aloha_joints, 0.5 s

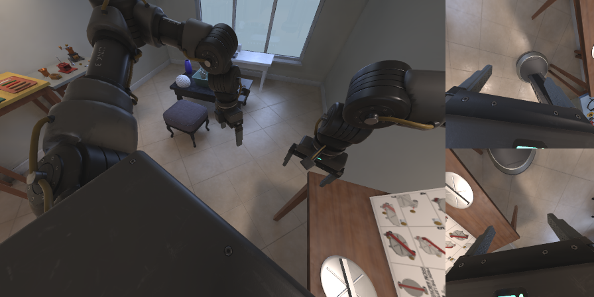R joints 109 2 -102 102 -75 16 -170, 457 -10 329, 0 0 -100, 0 100 0, 110. L joints 119 46 -116 126 -67 13 -34, 443 271 339, 3 -13 -99, -40 -91 11, 110. Torso joints 910. Base. Camera 109 48 750, 49 38 -78, 62 -79 0
[2.075, 0.804, -2.018, 2.198, -1.171, 0.234, -0.601, 1.00, 1.899, 0.036, -1.780, 1.788, -1.308, 0.278, -2.958, 1.00, 0.910, 0.000, 0.000, 0.000]

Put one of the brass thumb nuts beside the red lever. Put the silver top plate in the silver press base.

[2.076, 0.801, -2.017, 2.200, -1.171, 0.234, -0.597, 1.00, 1.898, 0.041, -1.779, 1.794, -1.307, 0.276, -2.957, 1.00, 0.910, 0.064, -0.009, -0.295]
